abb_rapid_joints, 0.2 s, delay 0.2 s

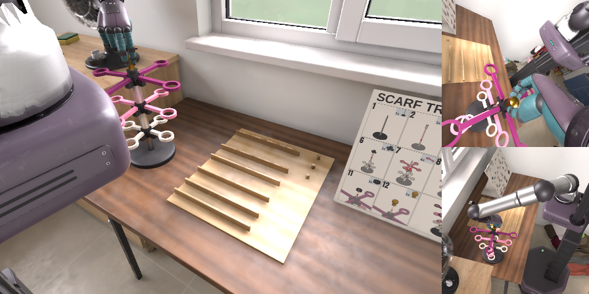R joints -75 65 -45 70 27 95 151, 376 346 324, 0 0 -100, -51 -86 0, 20, tips 15 27 124, 23 62 125, 6 63 125, -10 43 56, -22 42 51. Torso joints 892. Base. Camera 51 -325 563, 55 57 -61, 70 -71 -3
MoveAbsJ [-75.2,65.4,-45.2,69.7,27.4,95.0,151.1], vmax, fine, tool0;
g_MoveTo 20.5;
Set_thumb [14.9,27.1,124.3];
Set_index [23.3,61.8,125.3];
Set_middle [5.5,63.3,125.1];
Set_ring [-10.1,42.6,55.6];
Set_little [-21.9,42.2,50.6];
Set_torso [891.6];
Set_base [0.0,0.0,0.0];

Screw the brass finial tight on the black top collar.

MoveAbsJ [-75.1,65.4,-45.0,69.6,27.3,94.9,150.7], vmax, fine, tool0;
g_MoveTo 31.6;
Set_thumb [15.0,21.4,124.5];
Set_index [23.6,67.9,125.1];
Set_middle [5.5,69.3,125.0];
Set_ring [-10.3,42.8,55.3];
Set_little [-21.3,41.8,50.9];
Set_base [-0.1,0.1,0.0];
